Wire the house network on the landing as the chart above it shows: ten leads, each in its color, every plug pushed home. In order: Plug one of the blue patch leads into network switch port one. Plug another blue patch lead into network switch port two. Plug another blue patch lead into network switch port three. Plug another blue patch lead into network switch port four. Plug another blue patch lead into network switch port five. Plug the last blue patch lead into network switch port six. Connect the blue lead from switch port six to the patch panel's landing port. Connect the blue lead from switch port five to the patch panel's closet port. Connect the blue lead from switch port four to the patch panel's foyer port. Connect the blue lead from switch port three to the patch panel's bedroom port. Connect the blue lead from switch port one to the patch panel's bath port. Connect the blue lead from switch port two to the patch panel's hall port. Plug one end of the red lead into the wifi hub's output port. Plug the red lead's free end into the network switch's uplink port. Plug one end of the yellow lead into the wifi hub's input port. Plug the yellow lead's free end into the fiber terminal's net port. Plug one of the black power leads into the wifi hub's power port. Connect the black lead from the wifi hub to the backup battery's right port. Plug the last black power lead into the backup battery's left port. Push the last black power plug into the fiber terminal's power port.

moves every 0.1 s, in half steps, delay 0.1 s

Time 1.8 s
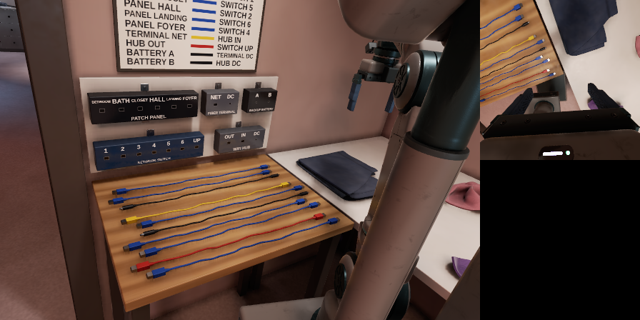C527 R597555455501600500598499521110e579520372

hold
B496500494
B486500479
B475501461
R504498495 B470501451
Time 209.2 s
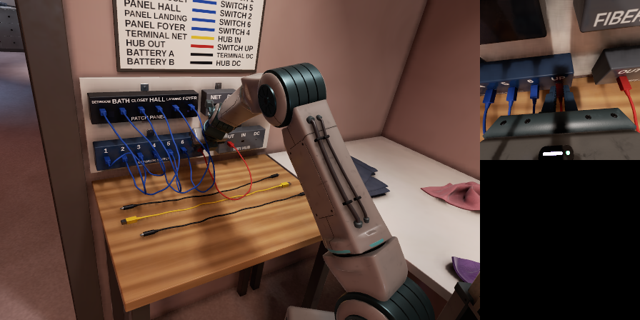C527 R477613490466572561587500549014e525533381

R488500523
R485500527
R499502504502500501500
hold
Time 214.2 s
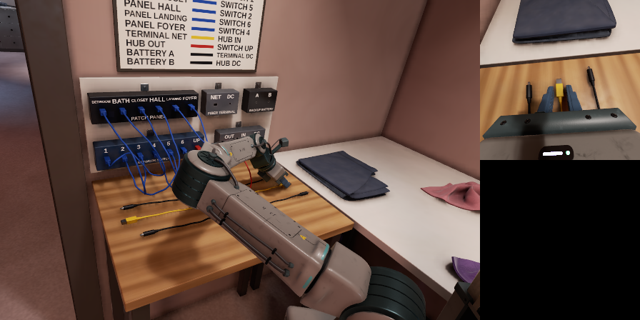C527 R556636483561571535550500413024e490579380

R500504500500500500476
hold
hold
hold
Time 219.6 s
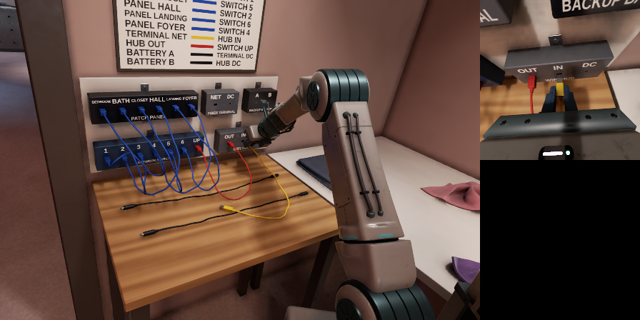C527 R520613509465571561587500550014e550534394

R494500511
R493500508
R495502509
R494500511
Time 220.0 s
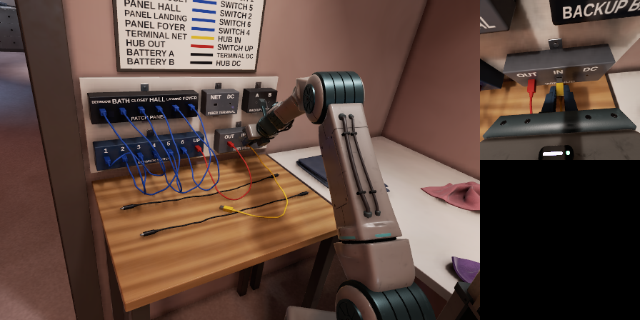C527 R519613511465571561587500550014e549535395

R494500511
R494500513
R493500515
R493500515
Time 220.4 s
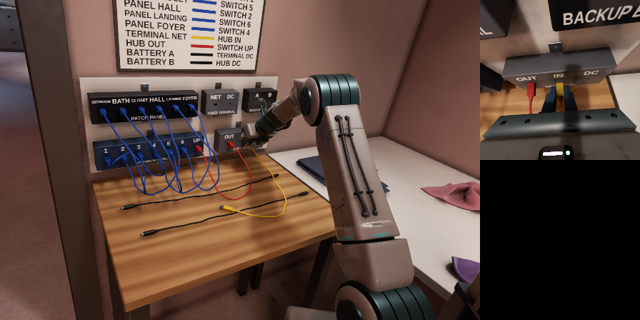C527 R518613512465572560586500550014e547537396

R490500518
R489500520
R489500520
R489500521
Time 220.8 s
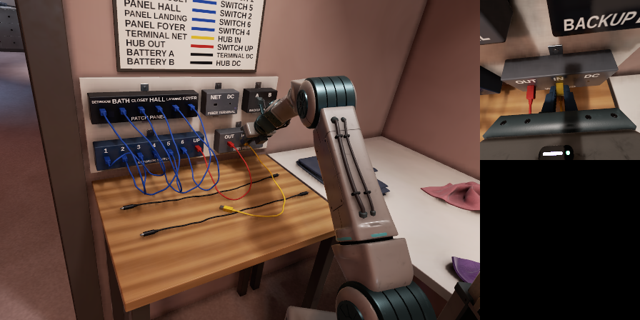C527 R518613514465572560586500550014e546538398

R487500527
R499502504502500501500
hold
hold
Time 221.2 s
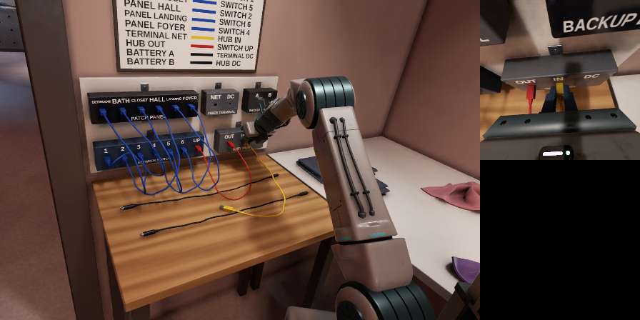C527 R518613514465573559586500551014e546539398

hold
hold
hold
R497500501502502501500
hold
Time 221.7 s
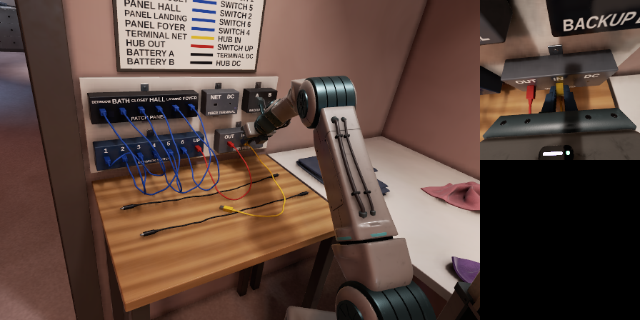C527 R518613514465572560586500550014e546538398

R498500499
hold
hold
R498500499500500500510
hold
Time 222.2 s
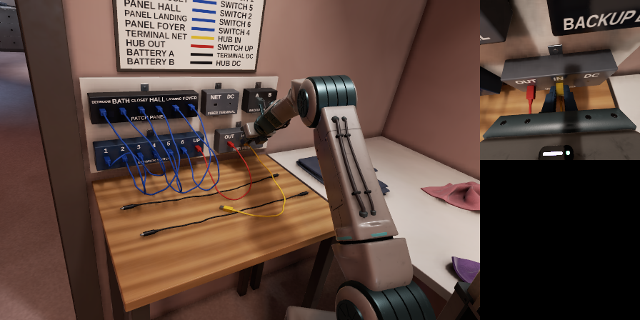C527 R518613513465572561587500550017e547538397

hold
hold
R506492494
R513478481502500501500
R515466461502502501500
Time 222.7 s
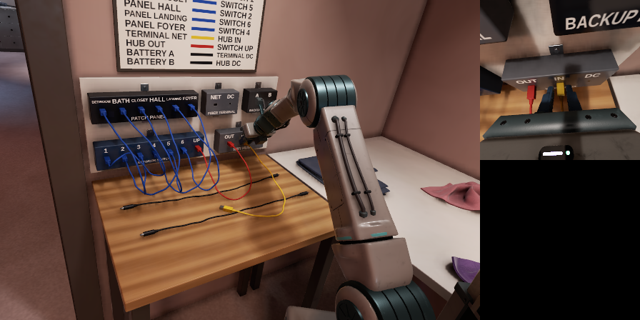C527 R518613513465572560587500550024e547537397

R515464436498506499500
R506478413493510496505
R497502396489516494500
R488522386489516494505
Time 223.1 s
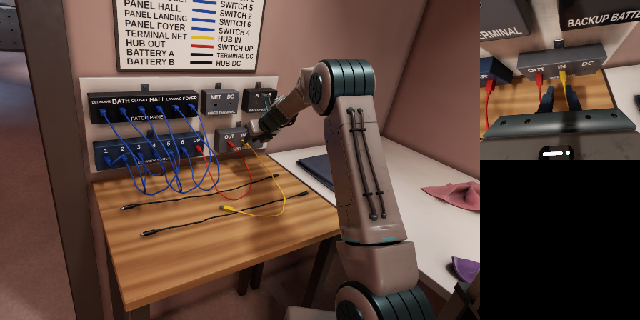C527 R521607501468572561589500546026e548527386

R485530383491512495500
R487530384494506498503
R485530381498500499500
R487526394500496500500
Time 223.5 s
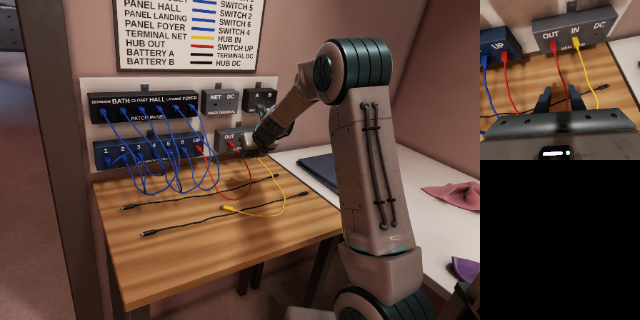C527 R518612477475576560592500538034e546518370

R490520418500496500500
R491516440500496500500
R493516445502494501500
R493516445502494501504
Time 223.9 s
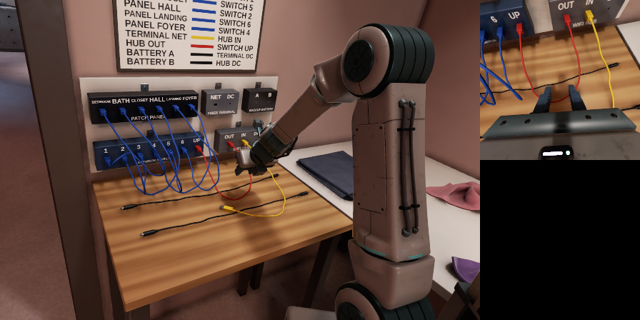C527 R515616459474576560591500541034e554513363

R492518442503492503500
R483520439503488503500
R484524442503484503500
R476536452503476503500
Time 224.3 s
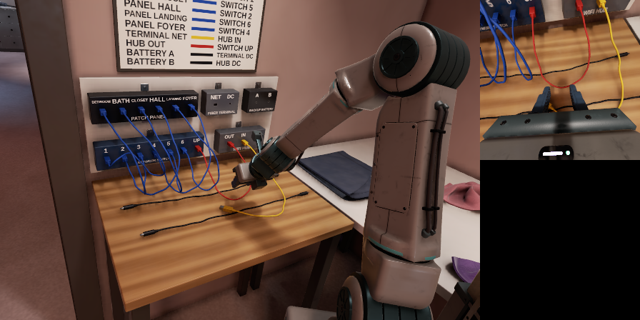C527 R514620447470574560589500546038e567512363

R474548466505470504500
R475548487505470504500
R477540501503472503500
R485526508501480503500
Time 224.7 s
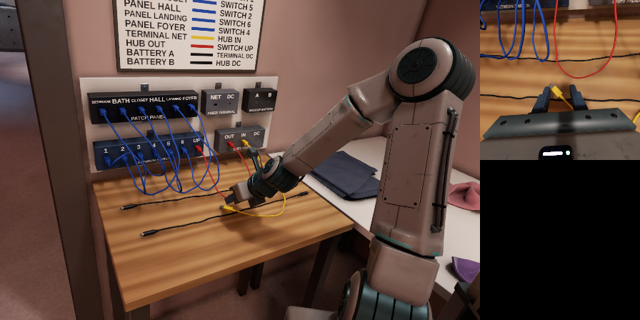C527 R509629439457572555579499562038e579518375

R494516506501488503500
R497506501
hold
hold
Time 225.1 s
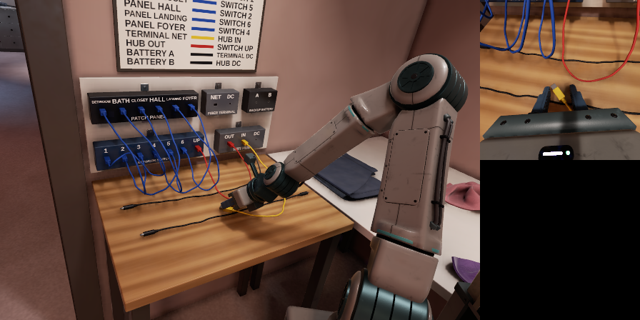C527 R507633440451570551572500569038e584524382

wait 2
R497504501498496499500
R497506503498492499500
R496508505
R497510501
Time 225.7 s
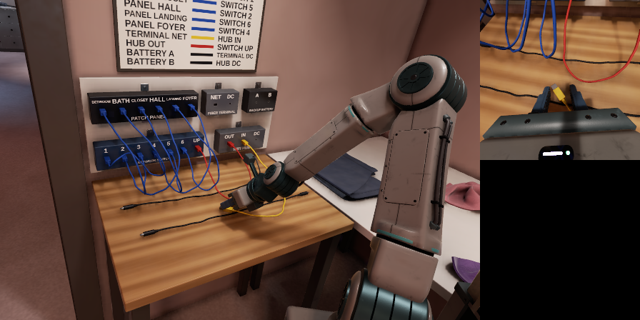C527 R506633441450571549570500571038e585525383

R498510499500498500500
R500510500
R502508501
R500508500
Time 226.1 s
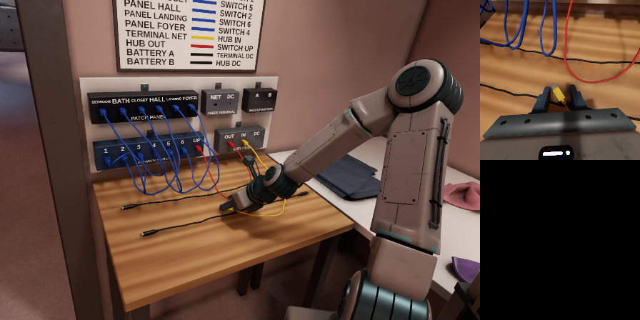C527 R506635441449571549569500573038e585527385

R500510500
R500510500
hold
hold
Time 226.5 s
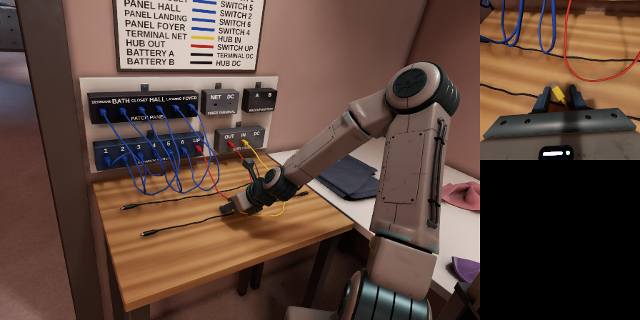C527 R506637441449571549569500572038e586528387

R500502500498500499462
hold
hold
R499502497500500500500
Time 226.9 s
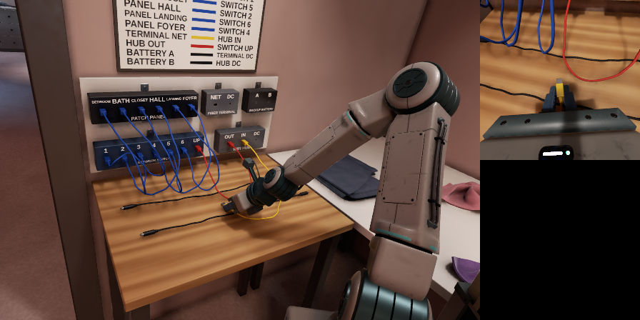C527 R506637441449571549569500572014e585528387

hold
hold
R503482492
R508458488498502499500
R515426492500506500500
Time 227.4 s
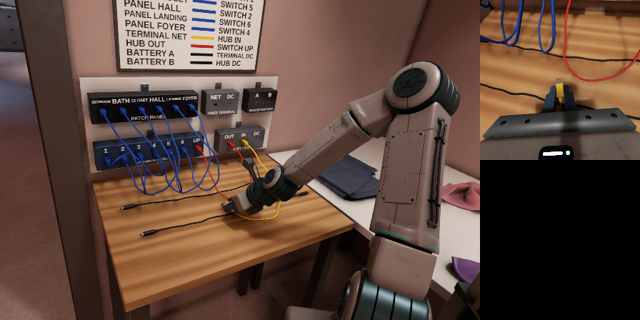C527 R506636441449571549569500572014e585527385

R512404502500506500500
R504394527500508500500
R491396552500510500500
R483402570500512500500
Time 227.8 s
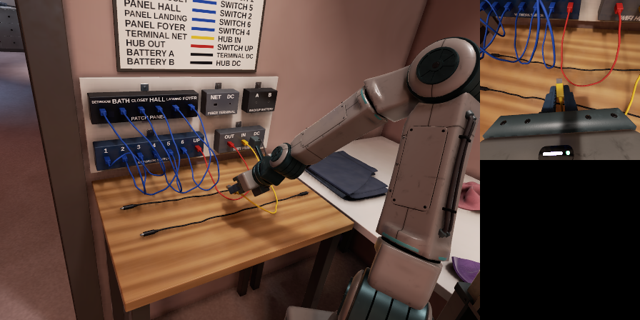C527 R509618441452571551572500569014e582515367

R481406574500512500500
R481404576502514501500
R480404578502514501500
R480406578502512501500
